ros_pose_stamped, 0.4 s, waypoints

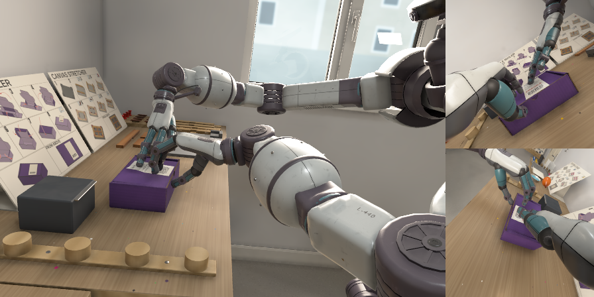R 826 -148 904, -7 -5 -100, 19 98 -7, 34, tips 73 128 92, 38 177 119, 2 187 128. L 783 33 915, 58 -11 -81, -79 14 -59, 38, tips 22 -28 154, 30 -86 155, 5 -87 155. Base. Camera 670 817 1227, -2 -96 -28, -99 0 10
right_pose: {position: {x: 0.8260, y: -0.1476, z: 0.9038}, orientation: {x: -0.096, y: -0.994, z: 0.031, w: 0.033}}
right_gripper: {position: 0.0343}
right_thumb: {thumb_x: 0.0729, thumb_y: 0.1277, thumb_z: 0.0921}
right_index: {index_x: 0.0380, index_y: 0.1774, index_z: 0.1193}
right_middle: {middle_x: 0.0020, middle_y: 0.1874, middle_z: 0.1279}
left_pose: {position: {x: 0.7834, y: 0.0326, z: 0.9154}, orientation: {x: -0.609, y: 0.729, z: -0.240, w: 0.197}}
left_gripper: {position: 0.0376}
left_thumb: {thumb_x: 0.0216, thumb_y: -0.0284, thumb_z: 0.1535}
left_index: {index_x: 0.0302, index_y: -0.0863, index_z: 0.1546}
left_middle: {middle_x: 0.0053, middle_y: -0.0867, middle_z: 0.1549}
base: {forward: 0.0000, left: 0.0000, turn_left: 0.000}

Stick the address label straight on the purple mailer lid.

right_pose: {position: {x: 0.7860, y: -0.1477, z: 0.8938}, orientation: {x: -0.083, y: -0.993, z: 0.065, w: 0.045}}
right_gripper: {position: 0.0193}
right_thumb: {thumb_x: 0.0729, thumb_y: 0.1280, thumb_z: 0.0920}
right_index: {index_x: 0.0375, index_y: 0.1779, index_z: 0.1182}
right_middle: {middle_x: 0.0123, middle_y: 0.1700, middle_z: 0.1444}
left_pose: {position: {x: 0.7847, y: 0.0317, z: 0.9132}, orientation: {x: -0.610, y: 0.729, z: -0.240, w: 0.197}}
left_gripper: {position: 0.0365}
left_thumb: {thumb_x: 0.0214, thumb_y: -0.0311, thumb_z: 0.1526}
left_middle: {middle_x: 0.0054, middle_y: -0.0868, middle_z: 0.1549}
base: {forward: 0.0000, left: 0.0001, turn_left: 0.000}
